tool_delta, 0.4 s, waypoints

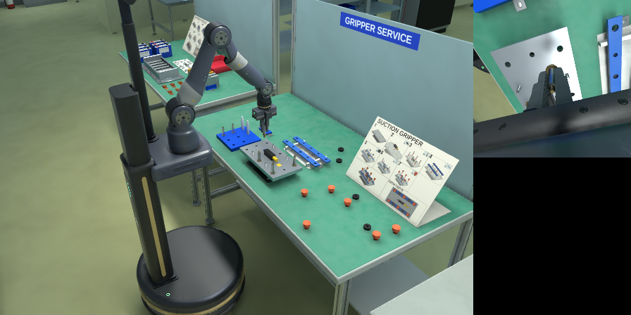R 85 988 1785, -1 100 0, 88 0 47, 11. Base. Camera 1140, -3 54 84, 100 5 0

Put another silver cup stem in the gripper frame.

R407518515500499500489 B500500500
